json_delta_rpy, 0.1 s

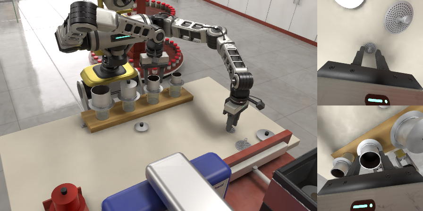R 290 53 133, 0 0 -100, -26 -97 0, 53. L 588 254 27, 0 0 -100, 26 -97 0, 33. Base. Camera 1175 -475 737, -69 44 -58, 51 86 4

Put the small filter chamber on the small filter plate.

{"right": {"position": {"x": -0.1, "y": -0.2, "z": -1.1}, "grip": 0.39}, "left": {"position": {"x": -0.1, "y": -0.3, "z": -1.9}}}
